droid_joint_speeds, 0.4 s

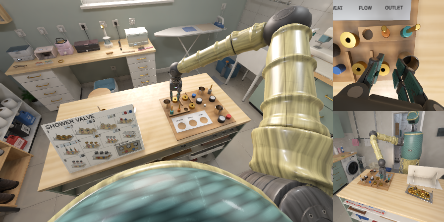R joints 115 38 37 99 -73 -53 62, 762 -268 955, 0 -1 -100, 27 96 -1, 34. Torso joints 770. Base. Head -16 50. Camera 124 -22 1614, 61 -17 -77, -27 -96 0

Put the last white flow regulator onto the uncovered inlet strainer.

[0.16, 0.48, -0.17, 0.13, -0.16, -0.06, -0.73, 0.69, 0.001, 0.000, 0.000, 0.000, 0.00, 0.00]
